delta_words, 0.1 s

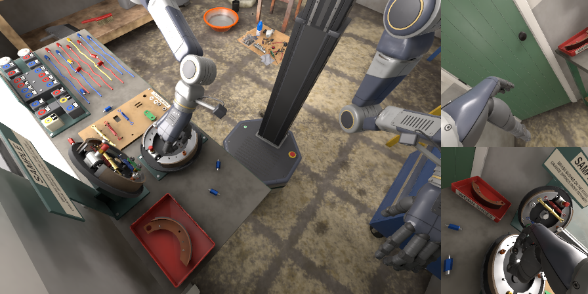R -114 555 305, 0 100 0, -70 0 -72, 6, tips 18 32 107, 18 61 107, 6 45 63, -10 42 57, -22 41 52. L 367 476 51, -17 96 -24, 56 29 77, 96, tips 15 12 123, 21 -106 124, 4 -106 125, -13 -107 122, -28 -104 102. Base. Camera 640, 2 88 48, 100 -2 0

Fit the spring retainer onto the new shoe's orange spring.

R right 2 down 5 near 1 tipaway 0 close 6t500503498i501496498m500500500r500500500l500500500 L right 0
